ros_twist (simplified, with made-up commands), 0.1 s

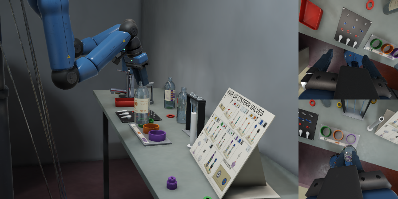R 461 -122 1088, 33 8 -94, 25 -97 1, 25. L 575 278 1073, 0 0 -100, 0 -100 0, 94. Base. Camera -241 -1565 1383, 44 87 -23, 89 -45 2

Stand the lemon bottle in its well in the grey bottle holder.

right_twist: {linear: {x: 0.000, y: 0.000, z: 0.000}, angular: {x: 0.00, y: 0.00, z: 0.00}}
right_gripper: {position: 0.017}
left_twist: {linear: {x: 0.000, y: 0.000, z: 0.000}, angular: {x: 0.00, y: 0.00, z: 0.00}}
left_gripper: {position: 0.094}
cmd_vel: {linear: {x: 0.130, y: 0.150}, angular: {z: -0.24}}
